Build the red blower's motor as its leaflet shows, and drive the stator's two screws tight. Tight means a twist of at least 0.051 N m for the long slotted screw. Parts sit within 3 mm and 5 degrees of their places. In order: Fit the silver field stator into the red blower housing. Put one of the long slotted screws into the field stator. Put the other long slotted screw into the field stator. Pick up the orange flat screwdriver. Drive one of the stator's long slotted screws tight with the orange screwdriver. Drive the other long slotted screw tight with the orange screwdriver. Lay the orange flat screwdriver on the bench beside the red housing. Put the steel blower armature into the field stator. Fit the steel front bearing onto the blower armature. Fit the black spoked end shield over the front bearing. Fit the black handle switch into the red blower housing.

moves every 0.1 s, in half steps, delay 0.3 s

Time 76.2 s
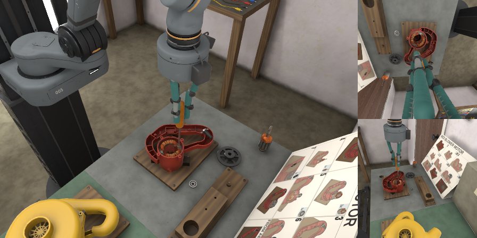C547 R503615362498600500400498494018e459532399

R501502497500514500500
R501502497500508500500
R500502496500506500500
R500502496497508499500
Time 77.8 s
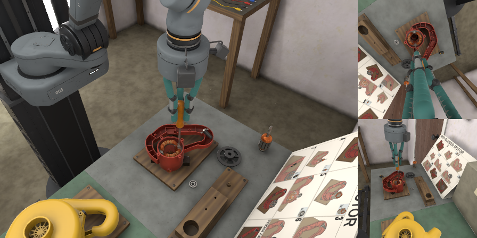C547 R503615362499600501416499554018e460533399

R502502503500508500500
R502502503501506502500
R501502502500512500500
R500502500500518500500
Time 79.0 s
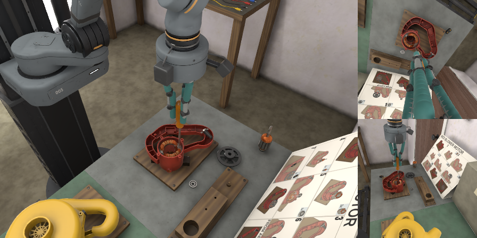C547 R503615362500600501459499591018e460533400

hold
hold
R503498501500492500500
R501494502500478500500
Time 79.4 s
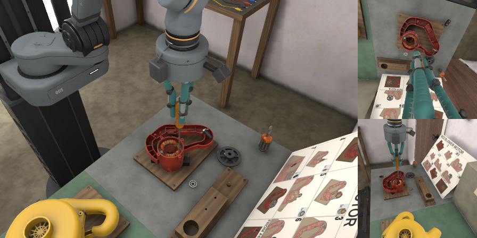C547 R503615362500600501478499597018e461534401

R500494500500440500500
R499496498502404499500
R499498498502388499500
R500498500502384499500
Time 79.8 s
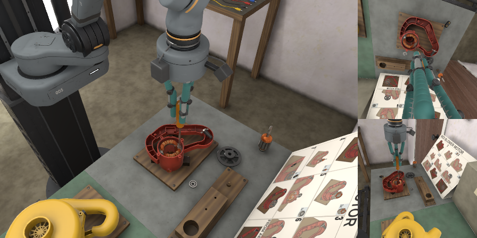C547 R503614362500600501465499594018e460533400

R500500500502382499500
R500500500502382499500
R500500500501384497500
R500500500501382497500e494496502
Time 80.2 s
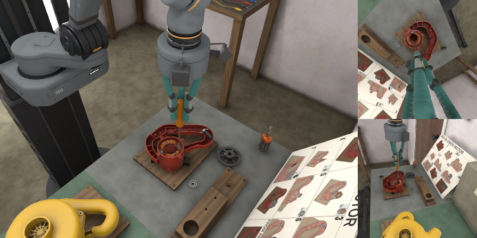C547 R503614362498600501407498537018e459532398

R498500501502382499500
R500500500500382500500
R501500497500384500500
R499500498502384499500
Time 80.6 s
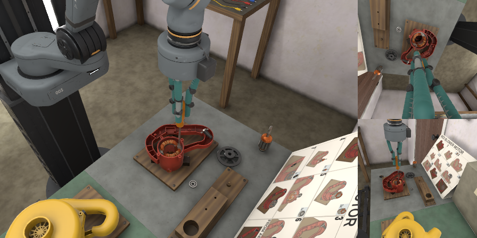C547 R503614362499600500412499452018e458531398

R498500501502382499500
R500500500502390499500
R500504500502432499500
R500506500500480500500
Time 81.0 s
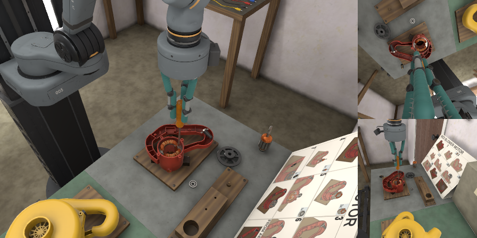C547 R503614362500600499481499402018e455530396

R500506500500522500500
R501502502500552500500
R500502500498582501500
R499502498498598501500
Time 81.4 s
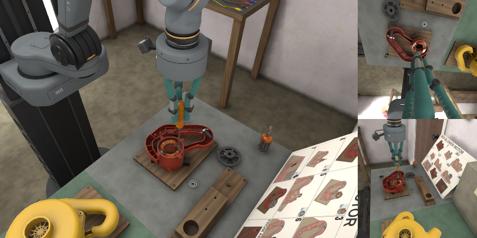C547 R503615362500600499519499402018e455530395

R500502500500568500500
R501502502500528500500
R502502503500508500500
R502502503500506500500
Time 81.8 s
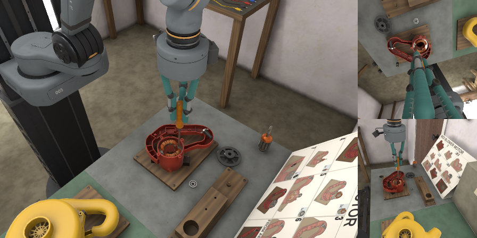C547 R503615362500600499461498408018e456531396

R501502502500512500500
R500502500502518499500
R499502498502514499500
R499502498502508499500
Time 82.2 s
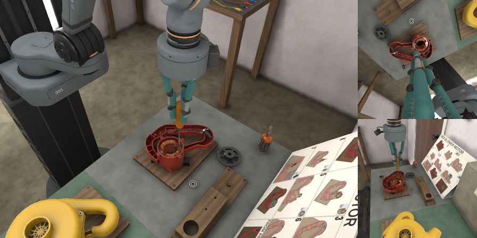C547 R503615362499600498453498412018e457531397

R499502498500504500500
R501502497501508502500
R502502499501528502500
R501502502500544500500
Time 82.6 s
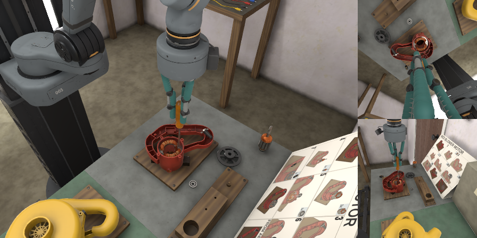C547 R503615362500600499445499416018e456531397

R501502502500534500500
hold
R500502500500502500500
R500502500
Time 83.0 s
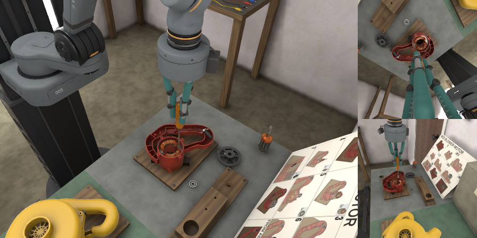C547 R503615362499600499428499430018e457531397

hold
R502502499500502500500
R502502499500514500500
R500502500500534500500
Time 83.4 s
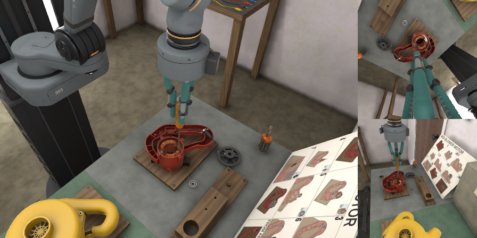C547 R503615362499600499427499432018e457531397

R501502502500570500500
R502502503500592500500
R501502502500566500500
R502502499500528500500
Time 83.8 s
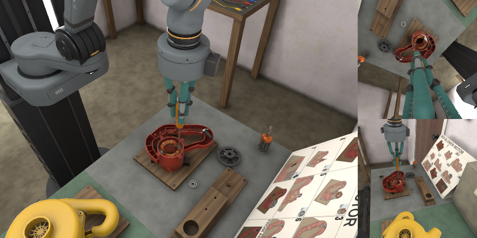C547 R503615362499600499415499447018e458531398

R501502497500508500500
R500500496500506500500
R499500498500512500500
R500500500500518500500
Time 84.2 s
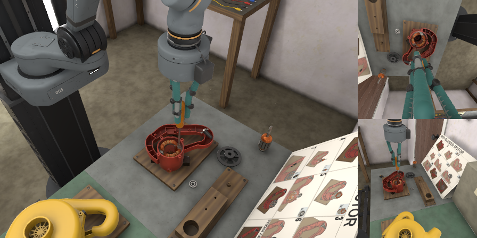C547 R503615362498600500401498485018e459532398

R501500502498514501500
R501500502498508501500
R501500502
R501500502500508500500
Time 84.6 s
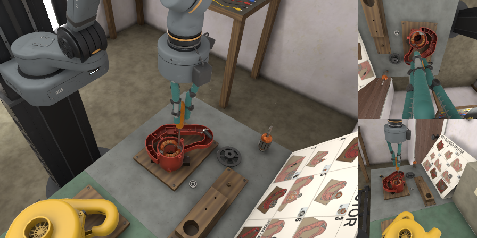C547 R503615362499600501400499495018e459532398

R500500500500528500500
R499500498500544500500
R499500498500534500500
hold
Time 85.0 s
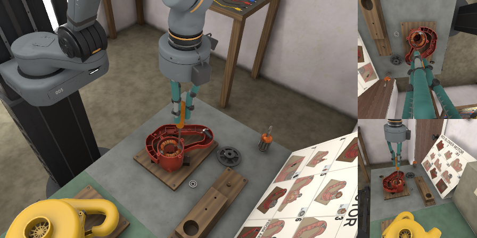C547 R503615362498600500400498502018e459532398

hold
hold
R500500500500536500500
R500502500500564500500
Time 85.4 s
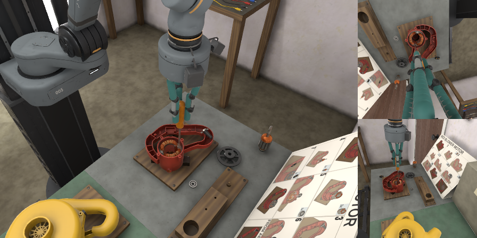C547 R503615362498600500402498521018e459532398

R500502500498548501500
R500502500498518501500
hold
hold
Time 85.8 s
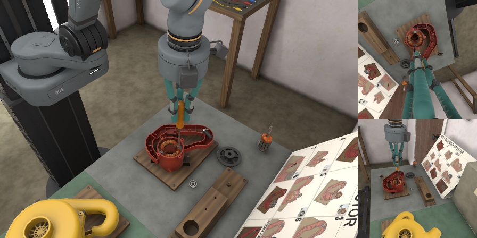C547 R503615362499600501412498547018e460533399

R499500498500484500500
R499496498500470500500
R499482498500484500500
R496468498500496500500
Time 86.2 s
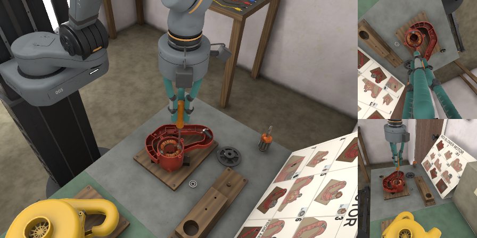C547 R503615362499600501413498548018e460532399

R491472496502462499500
R490486495502418499500
R487496491502396499500e488496496
R487498491501390497500
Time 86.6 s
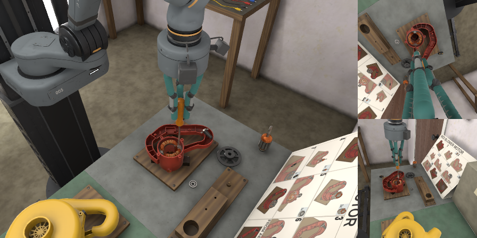C547 R503611362499600500406499535018e458532399

R487498494501390497500
R487498494502390499500
R486498492502390499500
R489500493502390499500
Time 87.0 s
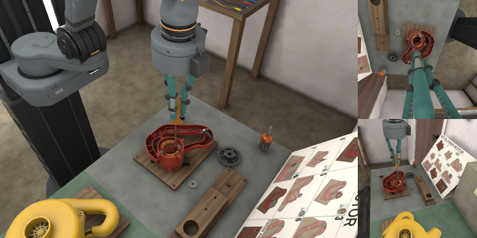C547 R500610360500600500408499460018e455530397

R487500494502390499500
R487500494502390499500
R487500494501390497500
R490500495501390497500
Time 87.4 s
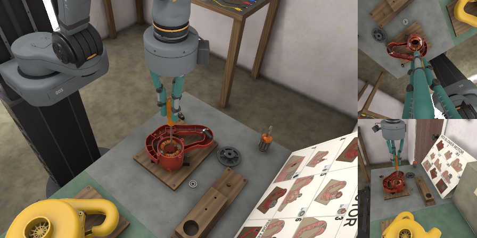C547 R497609359500600500467500406018e451529395

R488500496499390498500
R488502496500390500500
R488504496500392500500
R488506496501396497500
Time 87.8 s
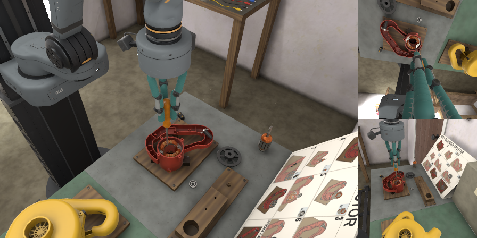C547 R494610358501600500547500412018e446528392

R491510496501420497500
R492516498500446500500
R497512499500472500500
hold
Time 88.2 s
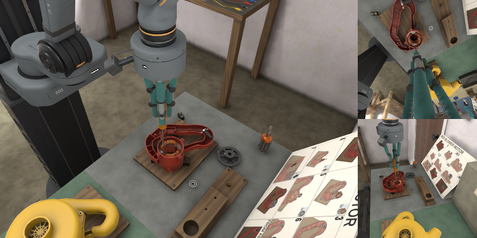C547 R492611357502600500595499470018e442528389

hold
hold
R500502500500452500500e501500502
R500504500500412500500
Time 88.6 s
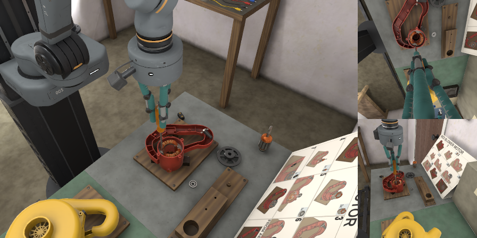C547 R491613357501600501599499487018e442528388

R500506500500436500500
R499506498500484500500
R500504500500544500500
R501502502500588500500
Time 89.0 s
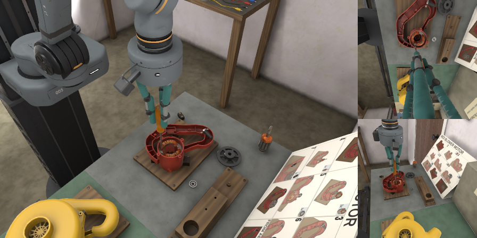C547 R491613357501600501597499526018e442528387

R501502502500608500500
R500502500498612501500
R500502500499614503500
R502502499501612502500
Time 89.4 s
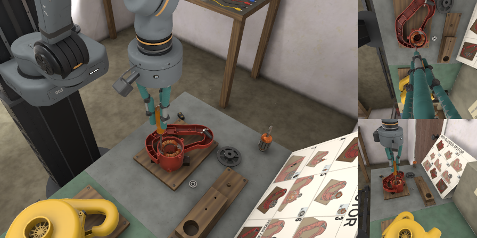C547 R491614357502600500599498486018e443528389

R500502500500610500500
R500502500500612500500
R500502500498612501500
R502502499501612502500
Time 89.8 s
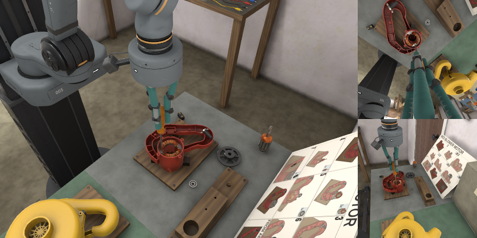C547 R491614356501600499556499417018e445528392

R502502499501612502500
R500502500500612500500
R501502502498612501500
R501502502498610501500
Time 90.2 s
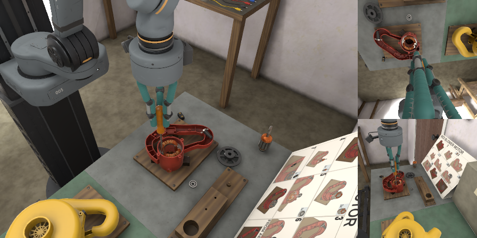C547 R491614356500600499476499403018e448528395

R500502500500612500500
R500502500500612500500
R502502499500612500500
R502502499500612500500
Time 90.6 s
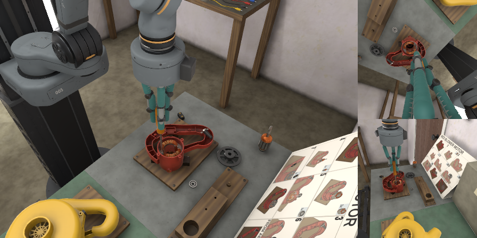C547 R491614357499600499412498453018e450529397

R502502499498612501500
R501502502498612501500
R503502501498612501500
R502502499500612500500
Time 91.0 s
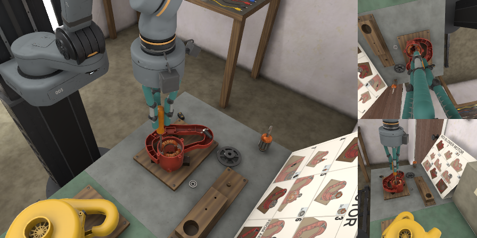C547 R491614356499600500406498535018e452530398

R502502499500612500500
R500502500500612500500
R501502502498612501500
R503502501498614501500
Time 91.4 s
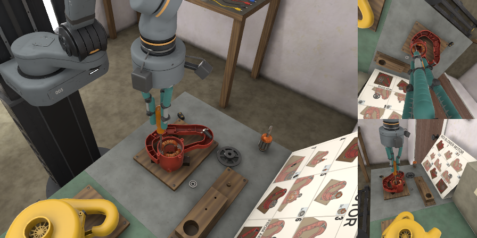C547 R491614356499600501463498593018e454531399

R502502499501612502500
R502502499500604500500
R502502499500566500500
R503502501500524500500
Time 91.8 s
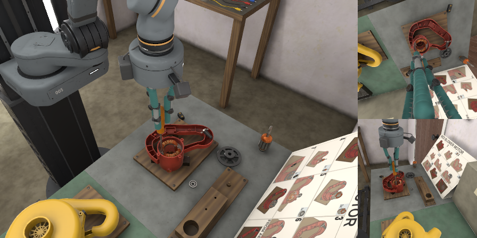C547 R491614357500600501544499590018e454531401

hold
R500502500
hold
R500498500500490500500
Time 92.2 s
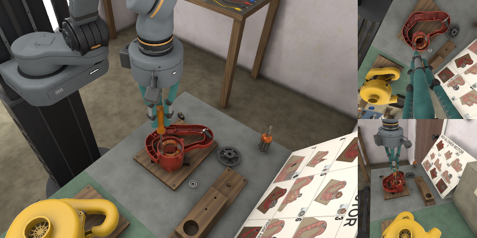C547 R491614356500600501576499565018e455532401

R500494500500476500500e504504502
R500494500500440500500
R500496500500406500500
R500498500499390498500
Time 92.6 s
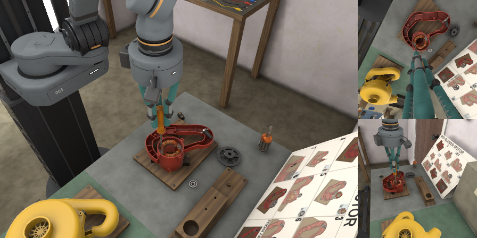C547 R491614356500600501573499569018e455532401

R499500498501386497500
R500498500502384499500
R500498500502384499500
R500500500502386499500
